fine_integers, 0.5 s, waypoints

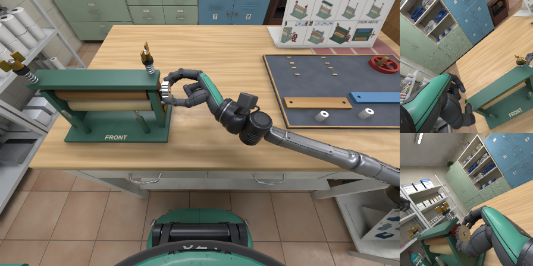R 457 73 117, 6 99 -16, 96 -2 27, 36, tips 17 18 125, 24 69 125, 5 69 125, -10 43 56, -22 42 51. L 420 307 279, 1 0 -100, -100 0 -1, 18, tips 17 -24 107, 17 -70 107, 6 -43 74, -10 -40 66, -21 -39 60. Base. Head 0 46. Camera 179 -1 380, 50 0 -86, 0 -100 0
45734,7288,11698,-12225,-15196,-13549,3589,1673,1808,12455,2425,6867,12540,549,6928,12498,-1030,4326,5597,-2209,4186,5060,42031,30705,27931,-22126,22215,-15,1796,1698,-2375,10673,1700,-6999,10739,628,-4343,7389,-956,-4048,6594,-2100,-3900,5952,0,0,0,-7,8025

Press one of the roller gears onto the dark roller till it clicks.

45621,7600,11584,-12370,-15203,-13431,5165,1550,1212,12453,2339,7984,12551,550,7945,12506,-1030,4176,5897,-2209,4086,5360,42013,30812,27859,-22102,22191,11,1738,1624,-2292,10674,1659,-7006,10721,630,-4349,7340,-964,-4044,6542,-2078,-3893,5955,-7,-28,-9,-5,8025
